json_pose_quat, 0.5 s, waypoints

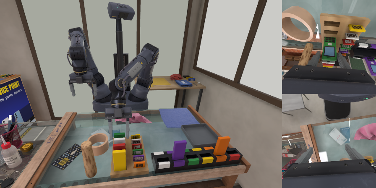R 387 -183 1101, 0 0 -100, 0 100 0, 110. L 659 32 1019, 57 3 -82, -6 100 0, 57. Base. Camera 1100 83 1405, -91 8 -40, 8 100 2
{"right": {"position": [0.387, -0.183, 1.101], "rotation": [0.001, 0.000, -1.000, 0.000], "gripper": 0.110}, "left": {"position": [0.659, 0.032, 1.019], "rotation": [0.301, -0.027, 0.953, 0.009], "gripper": 0.057}, "base": [0.000, 0.000, 0.000]}

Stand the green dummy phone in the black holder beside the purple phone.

{"right": {"rotation": [0.000, 0.001, -1.000, 0.000]}, "left": {"position": [0.659, 0.032, 1.020], "rotation": [0.301, -0.026, 0.953, 0.009], "gripper": 0.052}}
